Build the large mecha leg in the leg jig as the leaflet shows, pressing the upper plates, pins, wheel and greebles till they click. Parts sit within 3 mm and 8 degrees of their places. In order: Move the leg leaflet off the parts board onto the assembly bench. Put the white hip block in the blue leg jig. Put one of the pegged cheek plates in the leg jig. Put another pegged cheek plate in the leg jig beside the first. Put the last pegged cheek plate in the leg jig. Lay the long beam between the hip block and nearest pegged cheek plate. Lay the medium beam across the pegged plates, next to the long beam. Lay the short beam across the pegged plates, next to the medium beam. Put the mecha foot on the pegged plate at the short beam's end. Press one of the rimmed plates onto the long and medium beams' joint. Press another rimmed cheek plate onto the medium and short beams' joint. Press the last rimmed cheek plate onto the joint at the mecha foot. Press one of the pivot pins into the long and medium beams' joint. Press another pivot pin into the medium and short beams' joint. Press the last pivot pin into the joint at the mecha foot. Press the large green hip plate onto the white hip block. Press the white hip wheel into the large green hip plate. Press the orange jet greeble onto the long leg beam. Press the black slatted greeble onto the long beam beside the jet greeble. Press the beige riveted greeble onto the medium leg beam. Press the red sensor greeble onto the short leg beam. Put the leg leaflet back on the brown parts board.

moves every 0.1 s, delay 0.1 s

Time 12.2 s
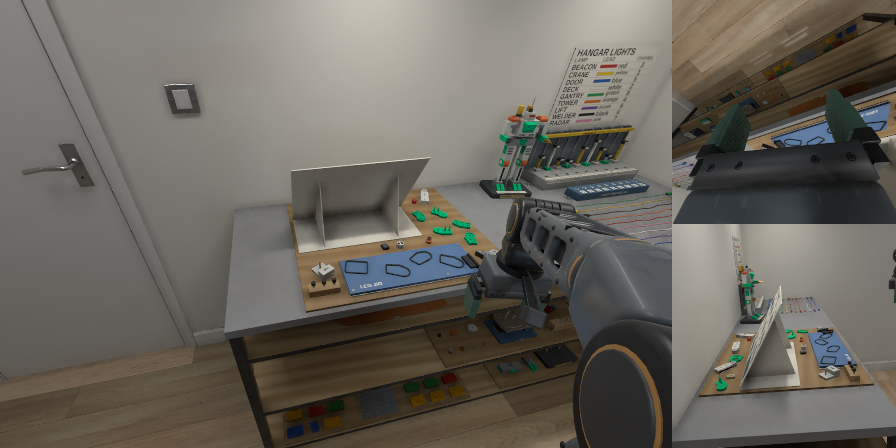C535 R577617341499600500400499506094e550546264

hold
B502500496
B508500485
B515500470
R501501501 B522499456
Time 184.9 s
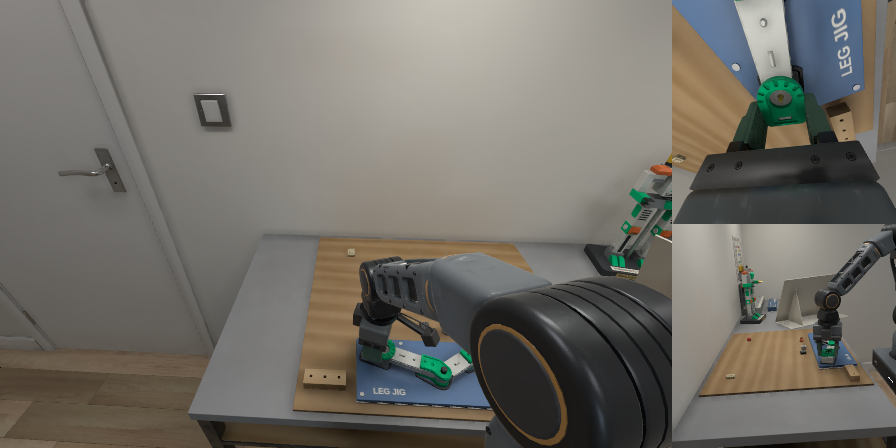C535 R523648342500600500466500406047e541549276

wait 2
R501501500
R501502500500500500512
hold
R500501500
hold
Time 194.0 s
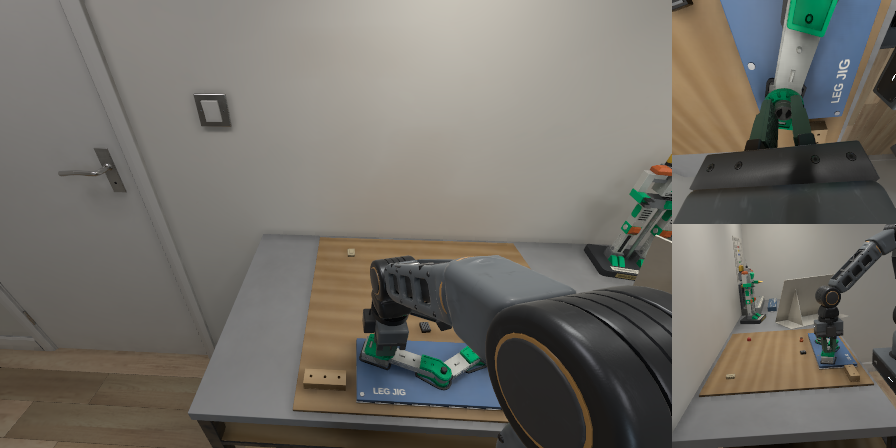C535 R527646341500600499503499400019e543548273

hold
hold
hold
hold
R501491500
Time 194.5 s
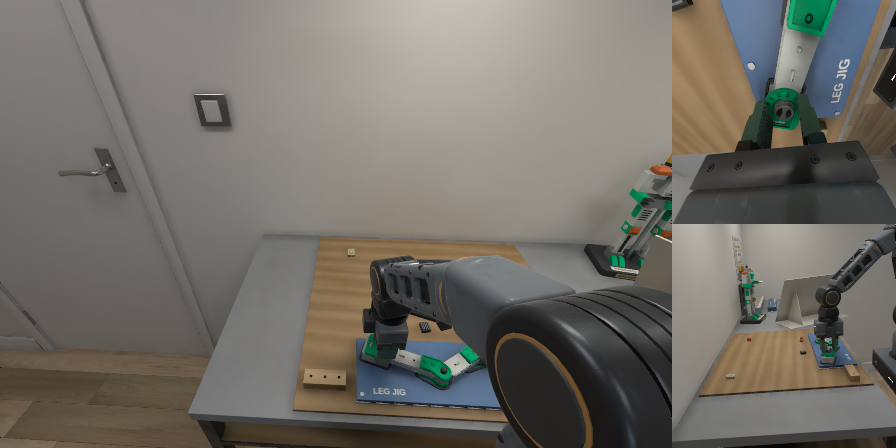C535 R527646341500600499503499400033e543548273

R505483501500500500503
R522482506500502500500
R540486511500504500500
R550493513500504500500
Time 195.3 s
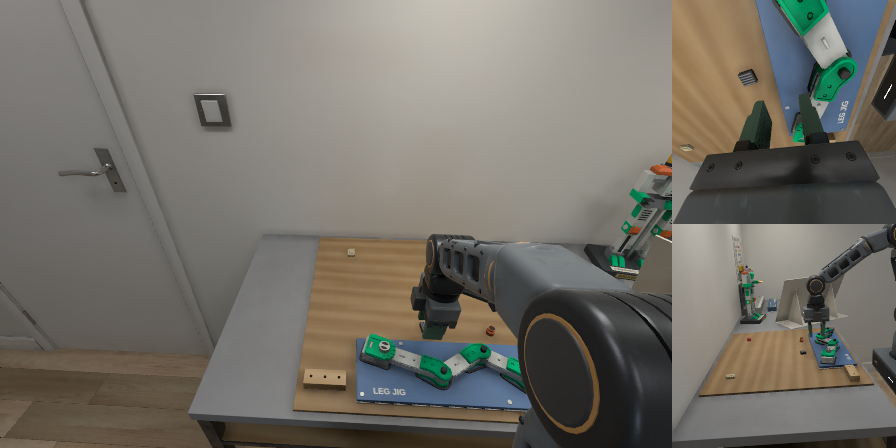C535 R553638348498600499496499400036e549548274

R554502514500504499500
R553502514500504499500
R550504514500504499500
R541512511500503499500
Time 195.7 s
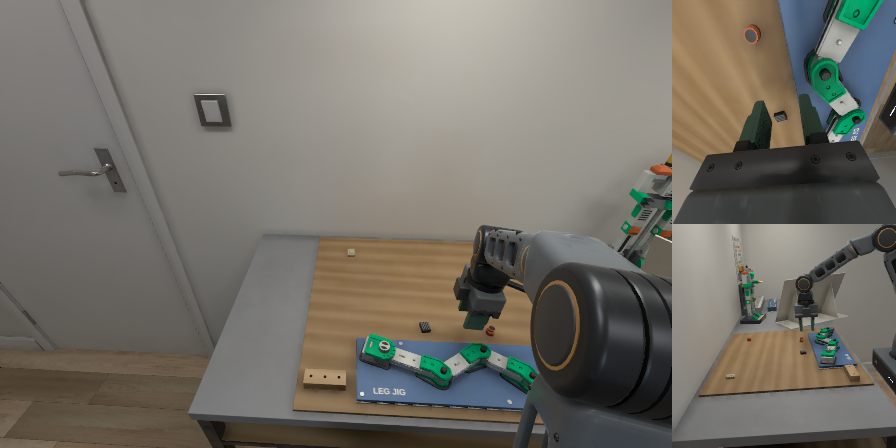C535 R574639354499600499490499401036e556552283

R529519508500503499500
R516522505
R505521501
R500514500
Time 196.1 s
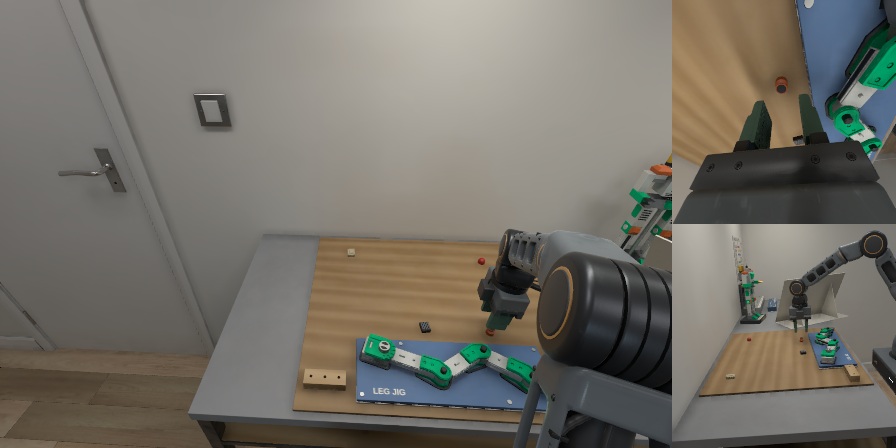C535 R590646359499600499485499401036e562556290

R500507500
R500503500
hold
hold
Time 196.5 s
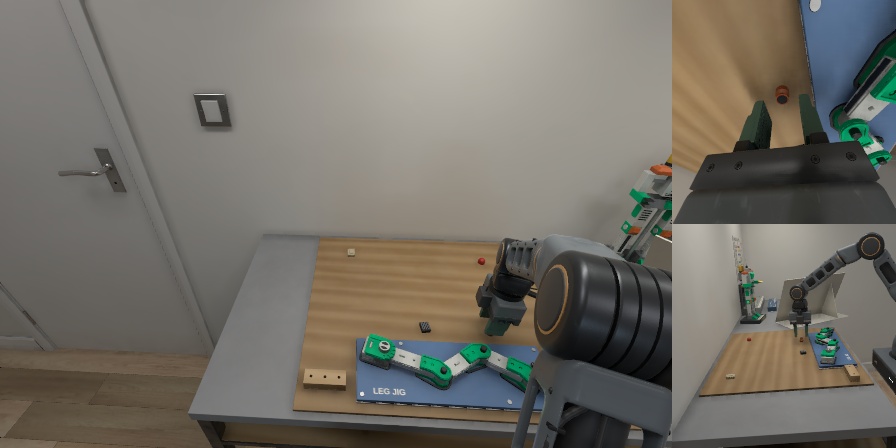C535 R590650359500600499485499401036e563557292

hold
hold
R500507500
R499514501500499500500
R499517501
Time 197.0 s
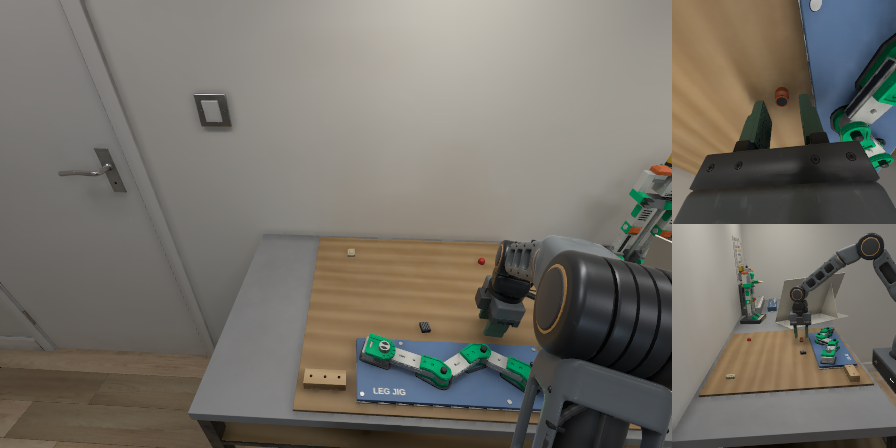C535 R590652359500600499485499401036e563557292

R500516500
R500510500
hold
hold
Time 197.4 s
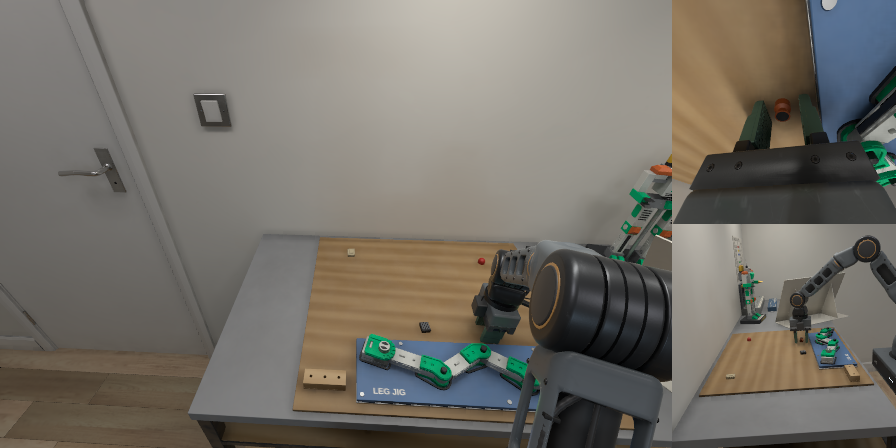C535 R590657359500600499486499401036e564559295

R500500500500500500464
hold
hold
hold
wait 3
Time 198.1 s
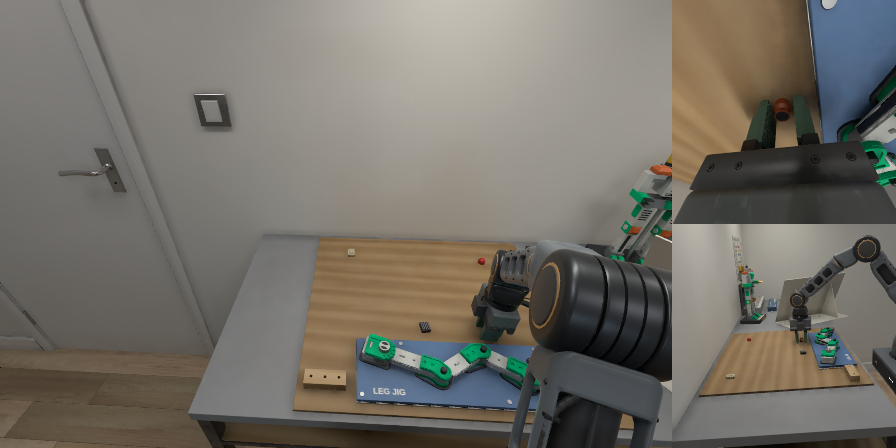C535 R590657359500600499486499401020e564559295

hold
hold
hold
R500489500
R500476499
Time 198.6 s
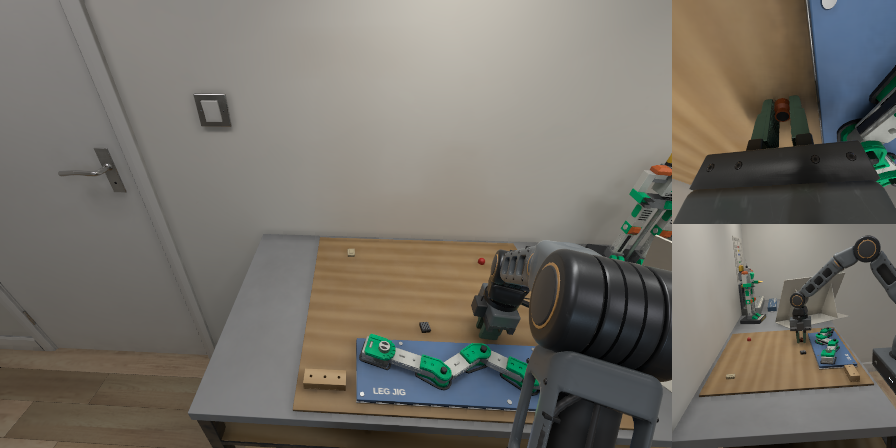C535 R590657359500600499486499401017e564559295

R497461498
R490454496500501500500
R472465488500504500500
R454485480500506500500
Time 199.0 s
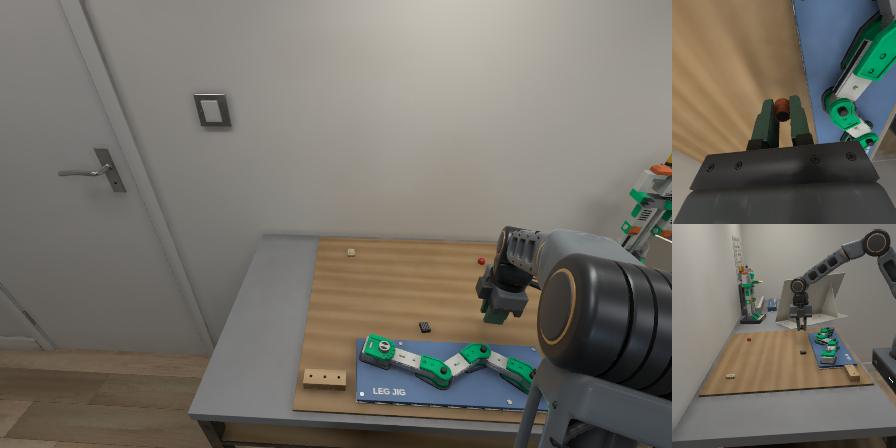C535 R586640358500600500484500401017e560555288

R446496476499506500500
R445500475499506501500
R445502476500506501500
R446502476500506501500
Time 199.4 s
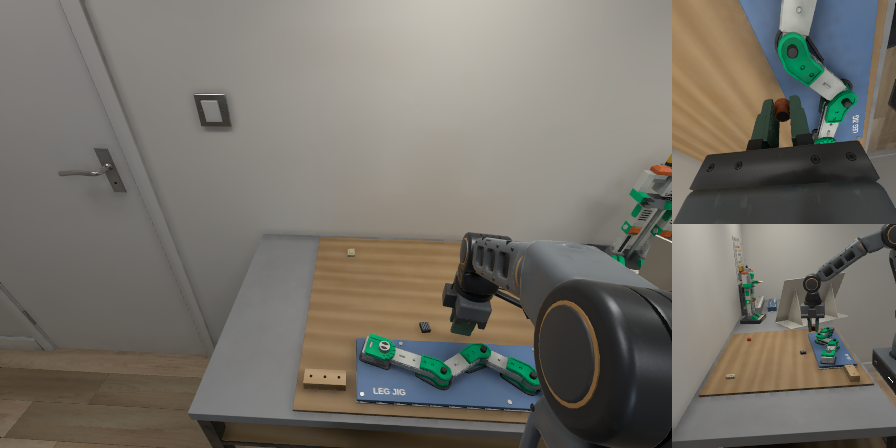C535 R563638347500600499475500403017e551549275

R451503478499506501500
R458505481499505500500
R469509486500504500500
R479513491500503501500
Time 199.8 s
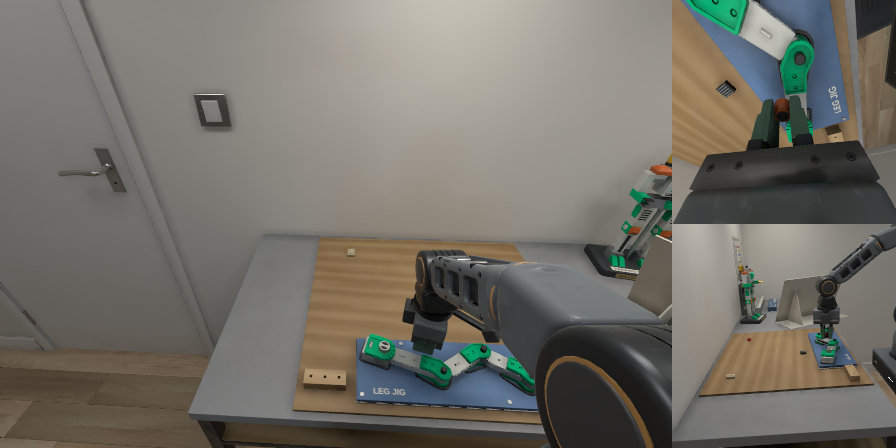C535 R544640337501600499467499406017e547546266

R490511496
R496507498
R499503500
hold
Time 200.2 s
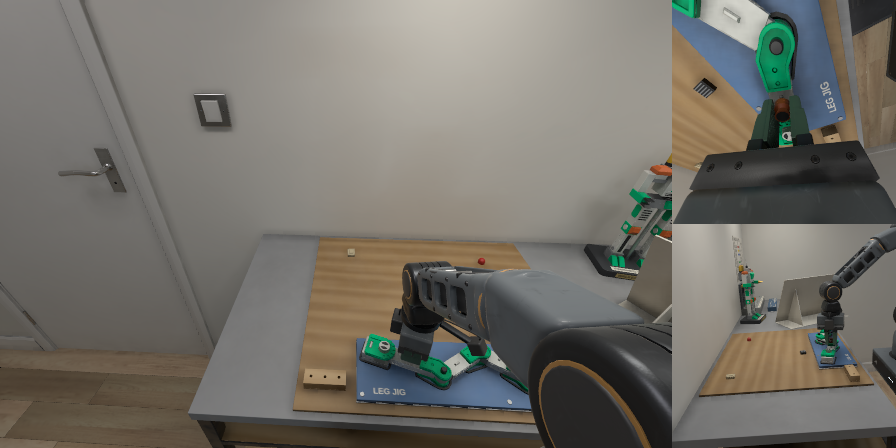C535 R540644336500600499465499406017e546547266

R500501500
hold
R500500500
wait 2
R500503501
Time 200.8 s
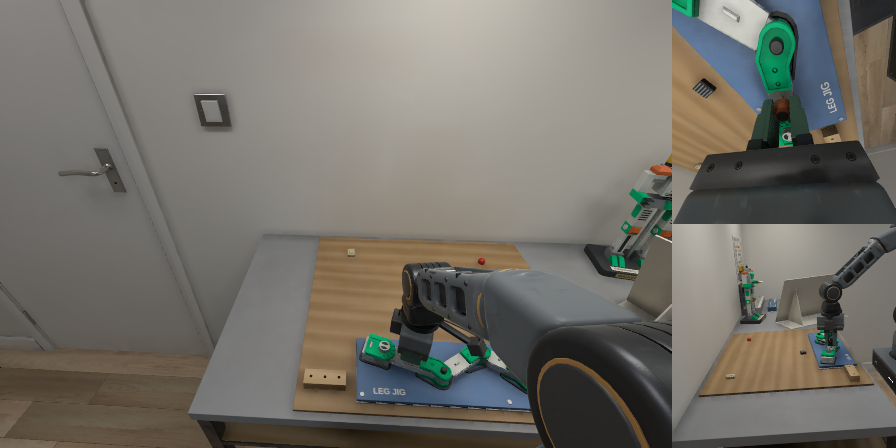C535 R540644336500600499465499406017e546547267

R501506501
R501507501
R500507500
R500506500
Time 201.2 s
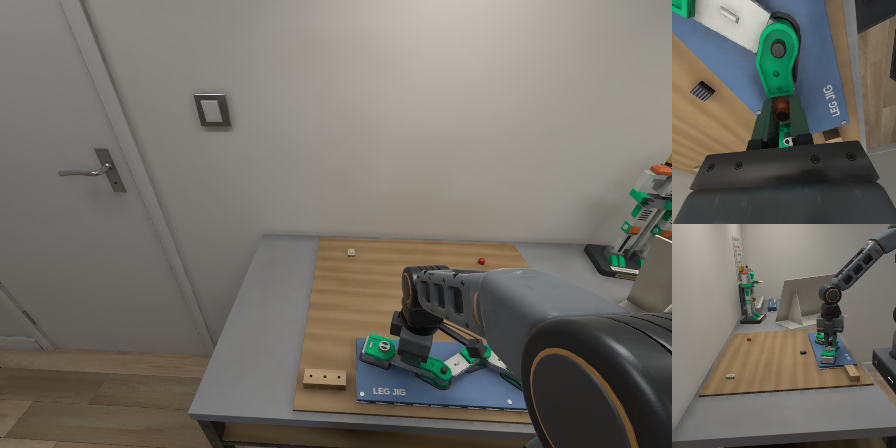C535 R540646336500600499465499406017e546547268

R500504500
hold
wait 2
R500505500
R500508500
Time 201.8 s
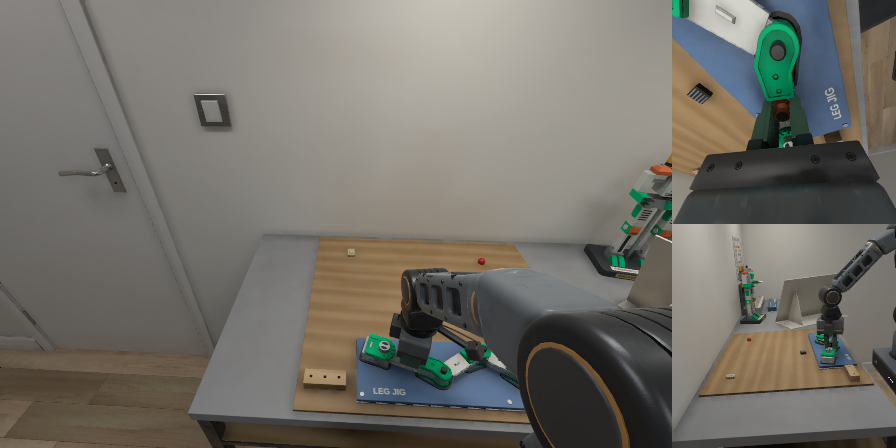C535 R540648336500600499465499406017e546547269

R500509499
hold
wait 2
R500506499
R500503499
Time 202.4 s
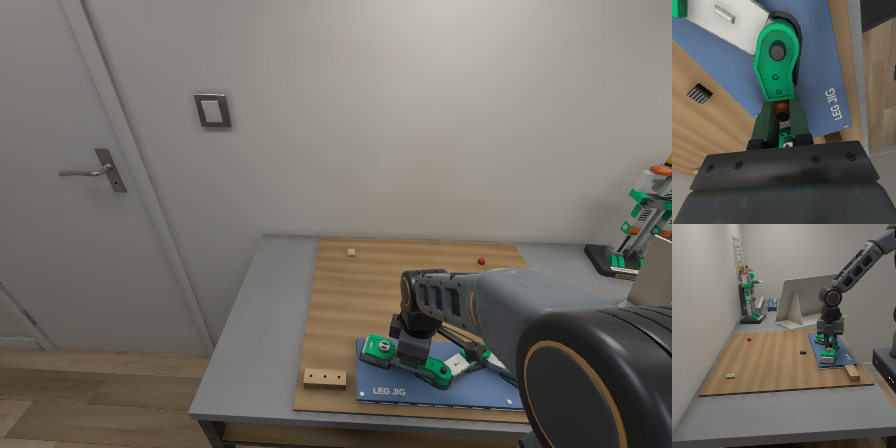C535 R540648336500600499465500406017e546547270

R500501499
R500498499
hold
R500498501
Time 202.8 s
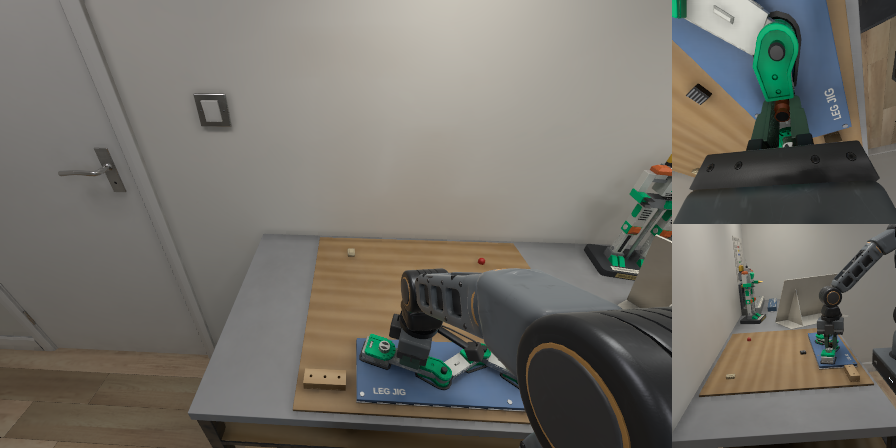C535 R540648336500600499465499406017e546547269

hold
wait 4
R500500500
R500501500500500500512
hold
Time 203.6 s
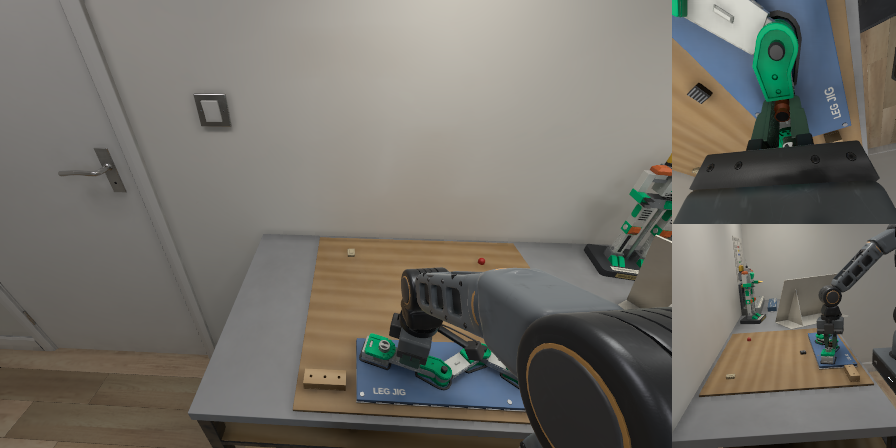C535 R540648336500600499465499406017e546547269

hold
hold
hold
hold
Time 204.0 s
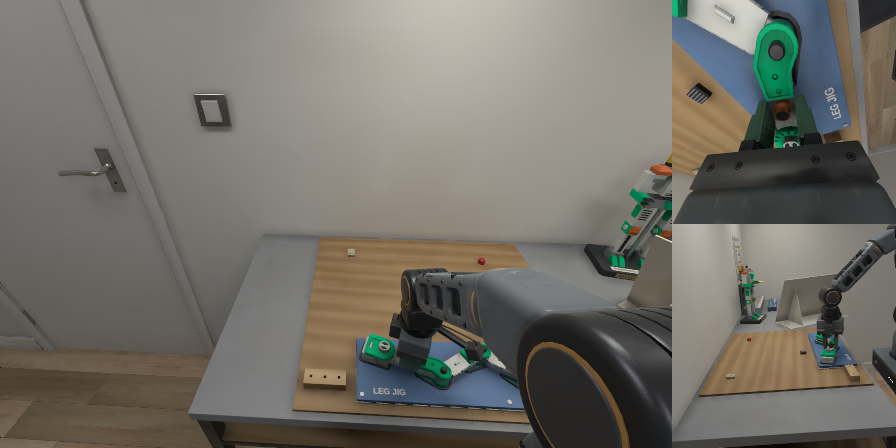C535 R540648336500600499465499406029e546547269

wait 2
R501490500
R502479502500499500515
R511476517500491500500
R522480534500483500500
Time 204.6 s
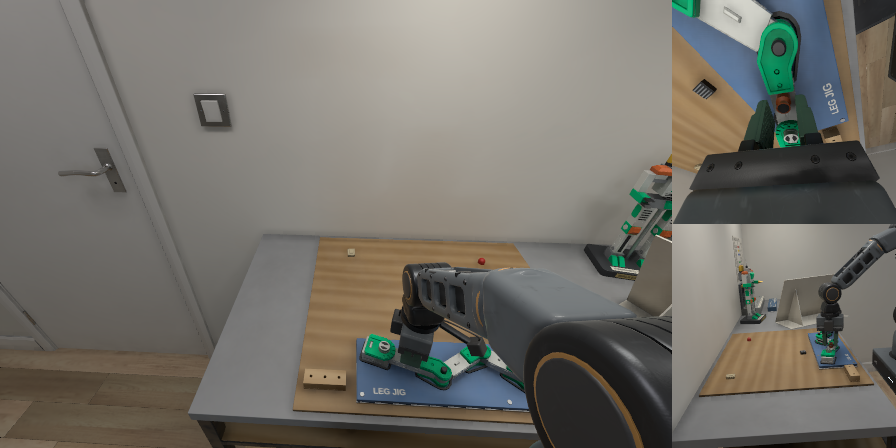C535 R540643336500600499466499406029e546547267

R529490545500479500500
R530502546500478500500
R525516538500481500500
R518526527500486500500
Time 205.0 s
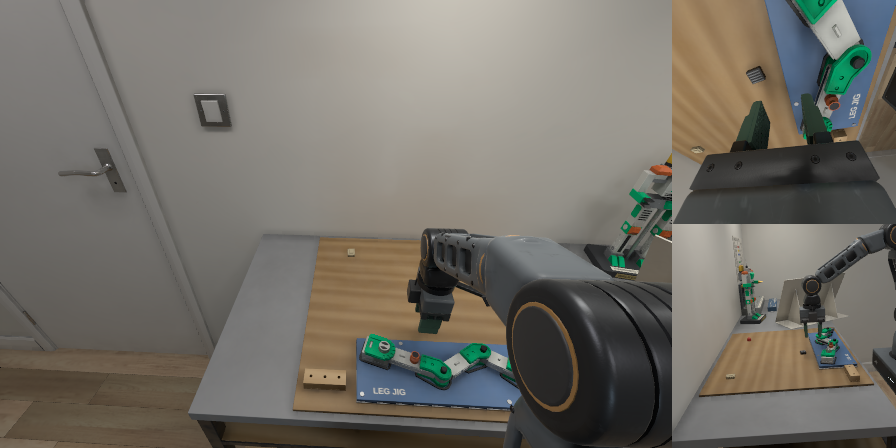C535 R551638354499600499495499400044e548550280

R508528514501493500500
R502525504
R500517500
R500510499
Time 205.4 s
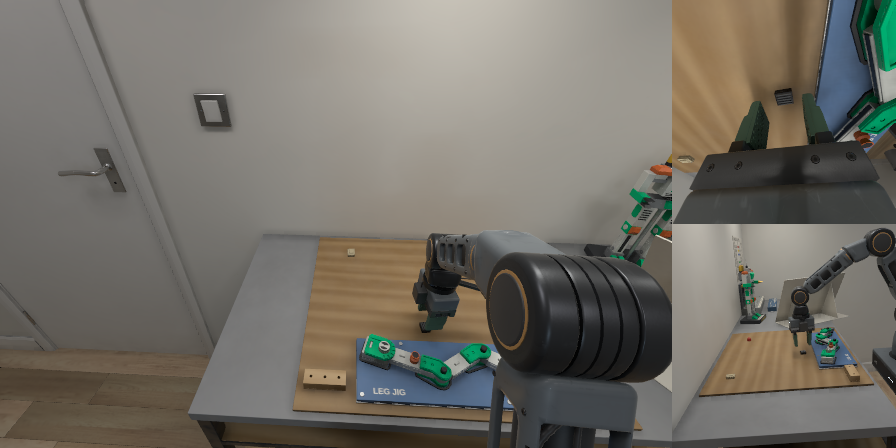C535 R556649361499600499508499400044e550555291

hold
hold
hold
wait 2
R499505501
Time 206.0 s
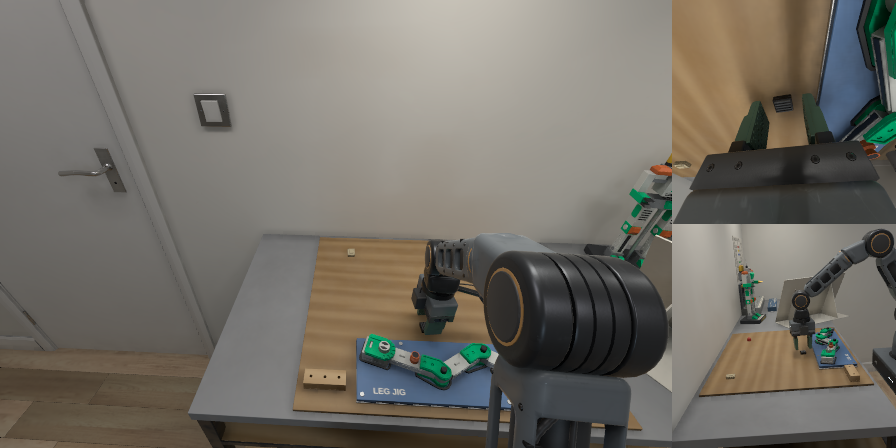C535 R556652361499600499507499400044e550555291

R499510502
R499512501
R500511500
R500507500
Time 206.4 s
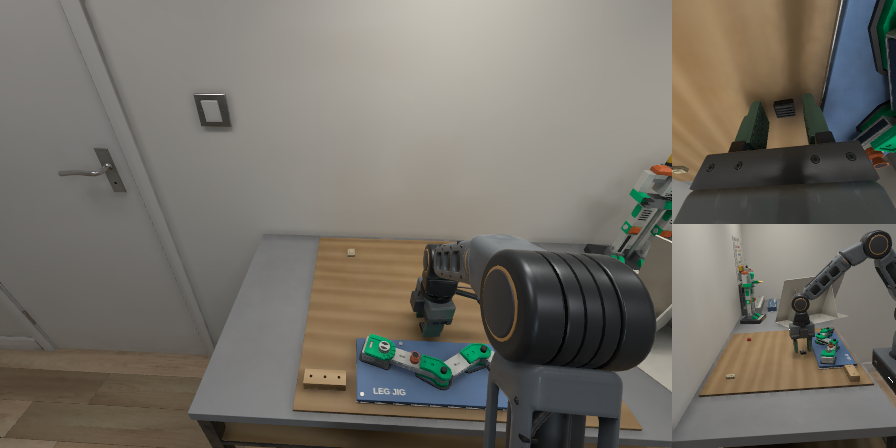C535 R555655362499600499507499400044e550556293

R500503500
hold
R500500500500500500460
R500500500500500500460
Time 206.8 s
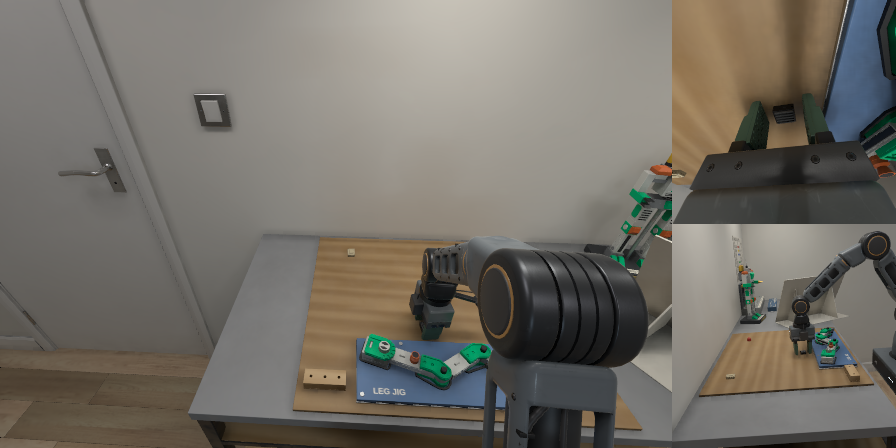C535 R555657362499600499507499400044e550557294

R500500500500500500460
R500500500500500500463
hold
hold
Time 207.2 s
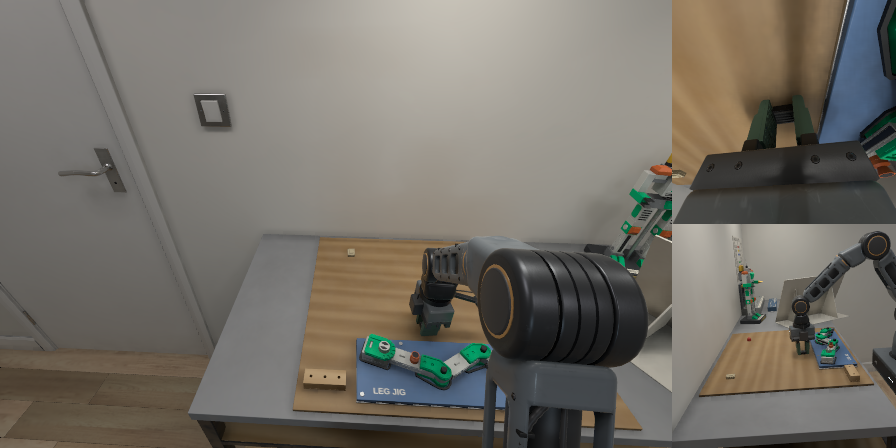C535 R555657362499600499507499400023e550557294

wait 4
R500492500
R500481500
R500466500
R498457497500501500500
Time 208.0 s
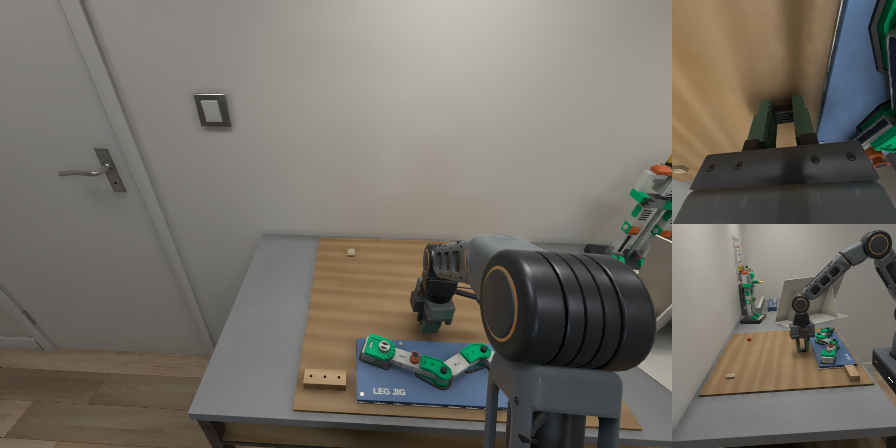C535 R555653362499600499507499400023e550556292

R488463484500508500500
R478476471500515500500
R472489463499518500500
R470499462499519500500
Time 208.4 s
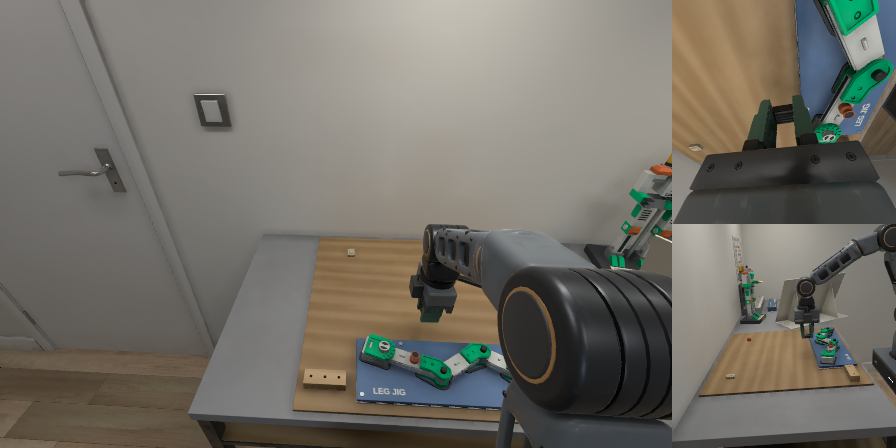C535 R552639357500600500499500400023e548550280

R473505466500517500500
R478508471500514500500
R485512480499510501500
R491514489499506501500
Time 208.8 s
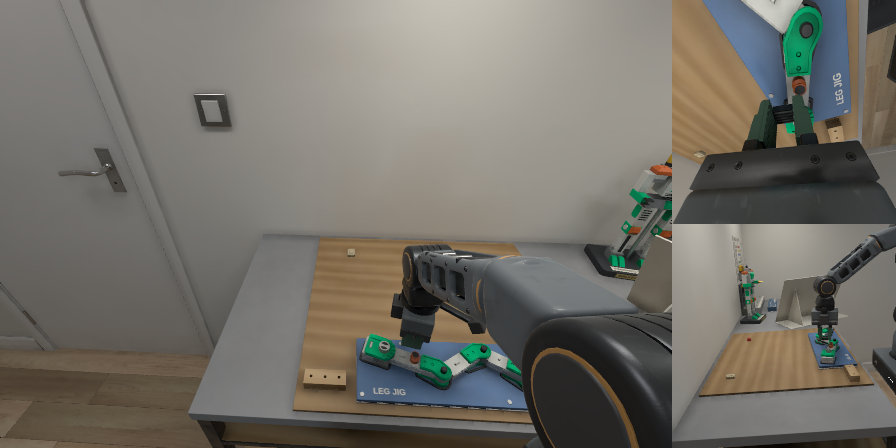C535 R540639341500600500473500404023e546547267

R496511495
R499506498500501500500
hold
hold
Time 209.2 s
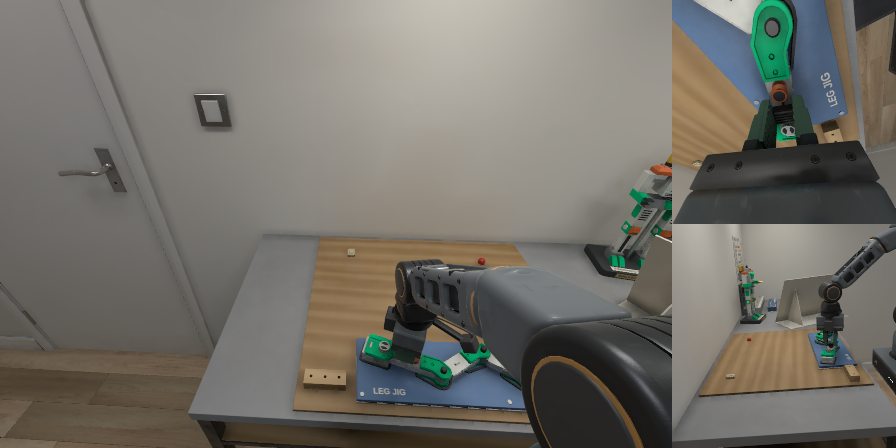C535 R537644337500600499465499406023e545547268

hold
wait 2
R500503501
R500506501
R500507500
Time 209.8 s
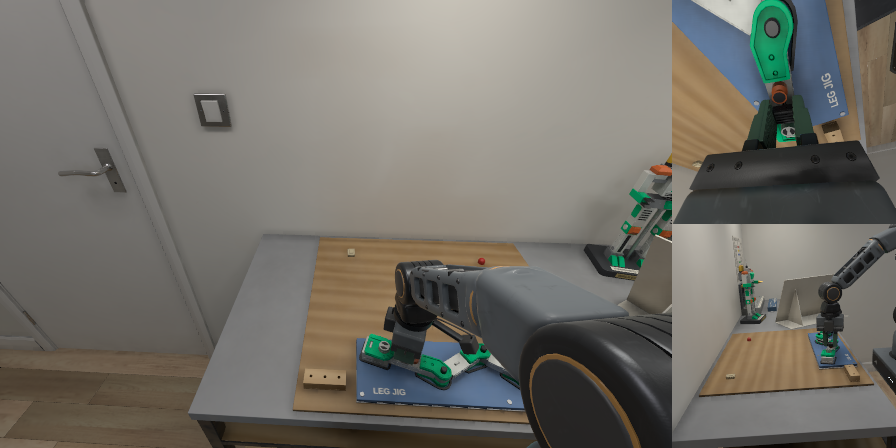C535 R537644337500600499465499406023e545547268

R500507500
R500506500
R500504500
hold
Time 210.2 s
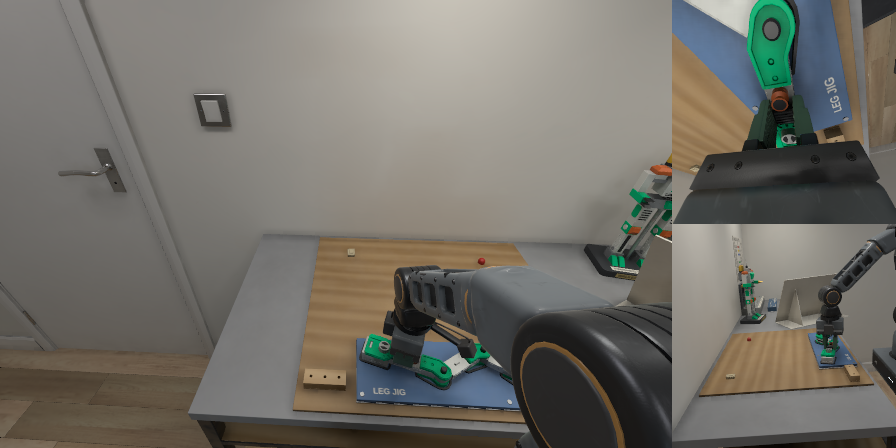C535 R537647337500600499465499406023e545547270

hold
hold
R500505500
R500509500
R500509500
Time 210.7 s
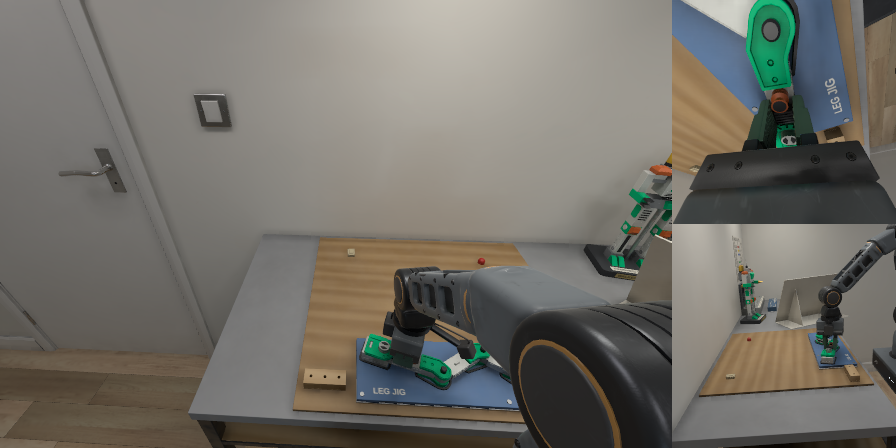C535 R537648337500600499465499406023e545547270

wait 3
R500506500
R500504500500501500500
R500501500
R500499500500500500500
R500498500
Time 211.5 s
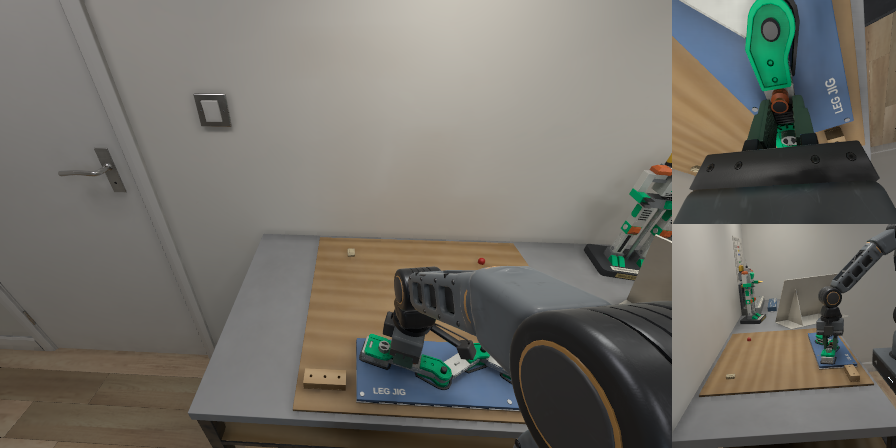C535 R537648337499600499465499407023e545547270

hold
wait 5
R500500500
R500501500500500500513
hold
